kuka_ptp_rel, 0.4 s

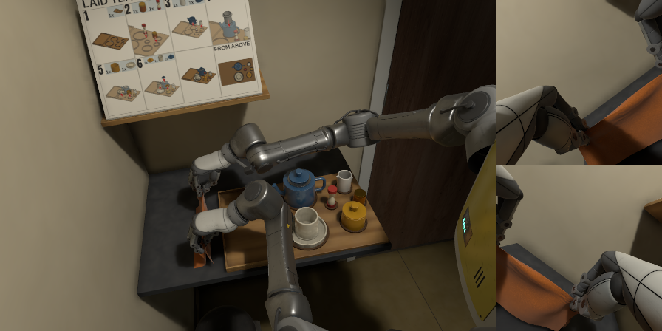R joints 37 44 -38 94 35 -41 24, 777 -234 987, 33 15 -93, 85 38 36, 0, tips 17 44 134, 26 53 135, 6 54 136, -11 51 131. L joints 54 5 -65 77 -8 -96 91, 711 -62 978, 34 13 -93, -87 -34 -37, 0, tips 17 -43 135, 26 -54 136, 8 -55 137, -11 -51 131. Torso joints 814. Base. Camera 368 418 1744, 26 -70 -67, -96 -25 -11

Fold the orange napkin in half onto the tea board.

R: PTP_REL {A1 -5.13, A2 4.21, A3 0.07, A4 6.33, A5 0.55, A6 -2.63, A7 0.95}
L: PTP_REL {A1 -2.97, A2 -2.47, A3 -1.06, A4 2.57, A5 1.00, A6 -3.27, A7 1.24}
